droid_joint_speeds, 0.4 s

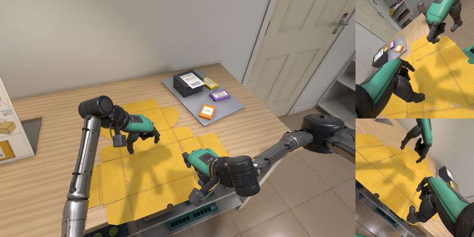R joints 64 37 -79 135 24 -101 84, 381 -36 84, 8 0 -100, 100 1 8, 29, tips 16 17 107, 16 77 107, 6 44 74, -10 40 66, -21 39 59. L joints 61 20 -39 75 76 -92 -53, 544 55 110, 0 4 -100, 1 100 4, 49, tips 15 -3 124, 15 -90 125, 6 -44 74, -10 -41 66, -21 -39 59. Torso joints 283. Base. Camera 186 163 614, 58 -38 -72, -52 -85 3

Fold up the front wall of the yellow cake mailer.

[-0.01, 0.09, 0.02, 0.03, 0.01, 0.07, -0.01, 0.70, 0.000, 0.000, 0.000, 0.000, 0.000, 0.000, 0.000, 0.000, 0.000, 0.000, 0.000, 0.000, 0.000, 0.000, 0.000, 0.03, -0.05, -0.03, -0.05, -0.03, 0.01, 0.01, 0.48, 0.000, 0.000, 0.000, 0.000, 0.000, 0.000, 0.000, 0.000, 0.000, 0.000, 0.000, 0.000, 0.000, 0.000, 0.000, 0.000, -0.018, 0.183, -0.270]
